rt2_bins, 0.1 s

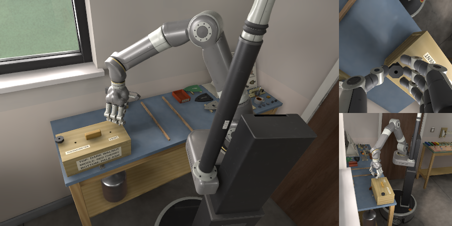R 317 481 155, -6 1 -100, -91 40 6, 29, tips 0 -26 175, 30 19 177, 0 26 178, -30 22 177. Base. Camera -500 416 866, 75 -17 -63, -13 -99 11

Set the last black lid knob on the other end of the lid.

0 127 128 128 129 128 130 231 128 128 128 128 128 128 128 128 128 128 128 128 128 128 128
